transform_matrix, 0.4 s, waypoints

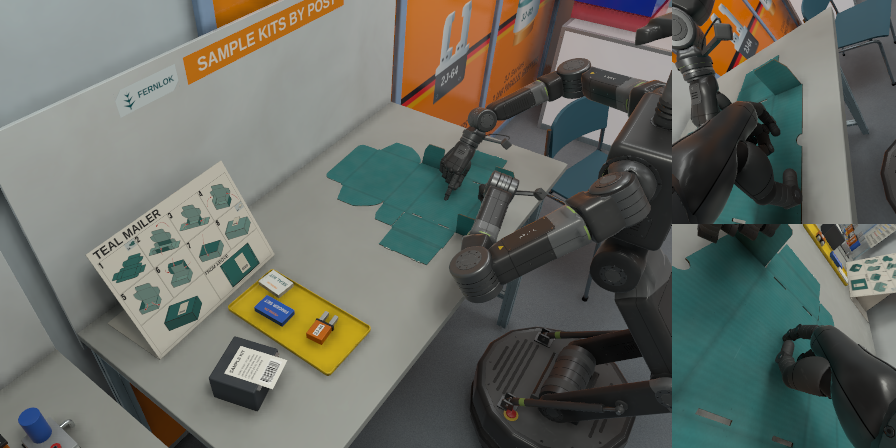R 491 -52 10, 14 3 -99, 4 100 4, 0, tips 33 78 94, 29 110 121, 5 40 64, -10 38 59, -22 37 55. L 317 34 43, 4 -8 -100, -42 91 -9, 30, tips 16 -16 107, 16 -78 108, 6 -44 74, -10 -40 66, -21 -39 60. Base. Camera -64 1311 1125, 45 -60 -66, -81 -58 -2
right matrix: -0.989 0.039 0.141 0.491 0.044 0.998 0.033 -0.052 -0.140 0.039 -0.989 0.010; gripper: 0.000; thumb: 0.033 0.078 0.094; index: 0.029 0.110 0.121; middle: 0.005 0.040 0.064; ring: -0.010 0.038 0.059; little: -0.022 0.037 0.055
left matrix: -0.909 -0.415 0.037 0.317 -0.417 0.905 -0.079 0.034 0.000 -0.088 -0.996 0.043; gripper: 0.030; thumb: 0.016 -0.016 0.107; index: 0.016 -0.078 0.108; middle: 0.006 -0.044 0.074; ring: -0.010 -0.040 0.066; little: -0.021 -0.039 0.060
base: 0.000 0.000 0.000

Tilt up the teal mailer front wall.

right matrix: -0.990 0.031 0.136 0.486 0.023 0.998 -0.056 -0.056 -0.137 -0.052 -0.989 -0.012; index: 0.031 0.095 0.125; little: -0.021 0.037 0.055
left matrix: -0.758 -0.648 0.078 0.323 -0.652 0.757 -0.049 0.032 -0.027 -0.088 -0.996 0.035; thumb: 0.016 -0.015 0.106
